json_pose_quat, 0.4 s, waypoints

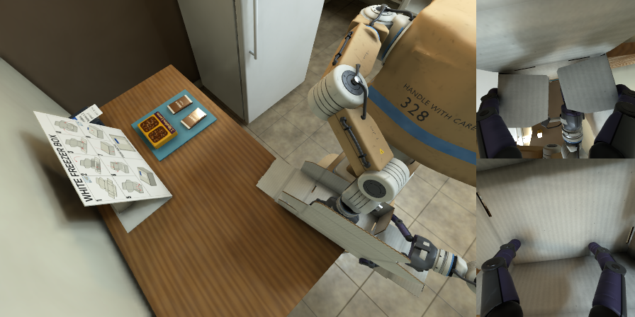R 403 -17 837, 9 0 -100, 2 100 1, 114, tips 0 -67 146, 0 64 147. L 348 88 861, 21 -88 -43, 98 16 14, 126, tips 0 95 131, 0 -94 135. Base. Camera 667 -76 1574, -25 -38 -89, -73 67 -8
{"right": {"position": [0.403, -0.017, 0.837], "rotation": [0.047, 0.011, 0.999, 0.002], "gripper": 0.114, "thumb": [0.000, -0.067, 0.146], "index": [0.000, 0.064, 0.147]}, "left": {"position": [0.348, 0.088, 0.861], "rotation": [0.443, 0.575, 0.620, -0.299], "gripper": 0.126, "thumb": [0.000, 0.095, 0.131], "index": [0.000, -0.094, 0.135]}, "base": [0.000, 0.000, 0.000]}

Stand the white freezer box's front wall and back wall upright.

{"right": {"position": [0.402, -0.017, 0.830], "rotation": [0.044, 0.015, 0.999, -0.002], "gripper": 0.113, "thumb": [0.000, -0.066, 0.147], "index": [0.000, 0.063, 0.147]}, "left": {"position": [0.353, 0.081, 0.878], "rotation": [0.440, 0.551, 0.621, -0.342], "thumb": [0.000, 0.061, 0.147], "index": [0.000, -0.044, 0.150]}}
